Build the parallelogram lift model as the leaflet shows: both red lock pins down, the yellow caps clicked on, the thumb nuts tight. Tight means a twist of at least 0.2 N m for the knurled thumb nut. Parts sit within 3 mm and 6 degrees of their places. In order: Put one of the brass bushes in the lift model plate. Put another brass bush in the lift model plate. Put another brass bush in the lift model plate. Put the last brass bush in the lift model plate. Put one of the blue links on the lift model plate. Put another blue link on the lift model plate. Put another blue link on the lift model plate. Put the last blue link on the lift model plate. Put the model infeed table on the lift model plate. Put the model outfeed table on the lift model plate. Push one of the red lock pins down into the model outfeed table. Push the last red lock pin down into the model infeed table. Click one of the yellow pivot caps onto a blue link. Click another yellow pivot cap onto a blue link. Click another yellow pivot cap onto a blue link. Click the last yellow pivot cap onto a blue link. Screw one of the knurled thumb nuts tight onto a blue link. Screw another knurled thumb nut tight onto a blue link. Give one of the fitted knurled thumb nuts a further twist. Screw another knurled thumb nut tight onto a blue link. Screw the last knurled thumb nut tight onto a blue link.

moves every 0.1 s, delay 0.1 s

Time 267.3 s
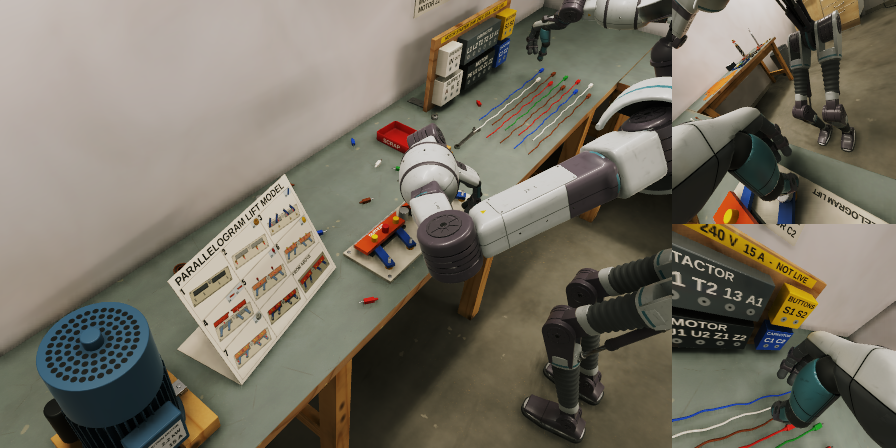C542 R700735763501600500480500598038t521528654i534587654m509587654e796661668 L589760554499600500401499483031t527468654i534416655m509416654e557694444

L490501510t491505500
L493501513t490502499
L498501515t492498499
L503500514t494494499
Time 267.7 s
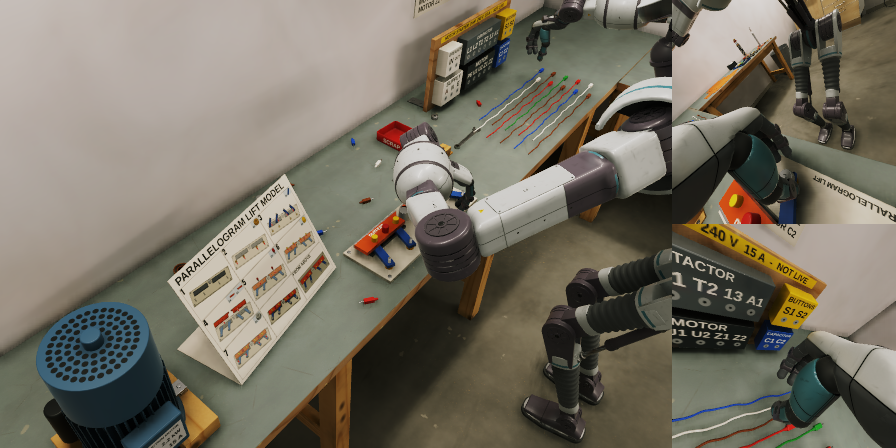C542 R700735763501600500480500598038t521528654i534587654m509587654e796661668 L585760556500600500401500483040t523477654i534416655m509416654e556695447

L507500511t498492499e497501511
L509500508t501491499e497500508
L511500503t503492499
L512500498t505492499
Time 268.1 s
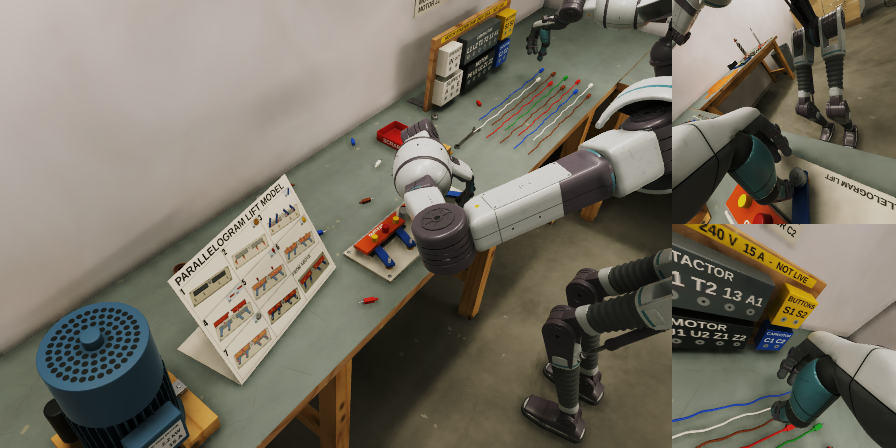C542 R700735764501600500480500598038t521528654i534587654m509587654e796660668 L586760561499600500401499484036t515473653i534416655m509416654e555695452

L511499494t506493499
L509500490t508494500
L507498488t509497500
L506495488t510500501
